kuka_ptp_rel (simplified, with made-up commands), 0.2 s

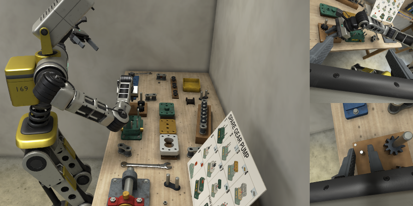R joints 53 -1 -72 85 -130 64 0, 408 199 62, 15 60 -79, 97 -25 0, 26. L joints -23 50 85 143 -47 92 14, 220 272 350, 54 -70 -47, -59 -71 37, 110. Torso joints 421. Base. Camera 169 -1272 826, 23 85 -47, 97 -24 2

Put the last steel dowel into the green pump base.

R: PTP_REL {A1 -0.37, A2 -0.44, A3 -0.38, A4 -1.09, A5 -0.29, A6 -0.82, A7 -0.38}
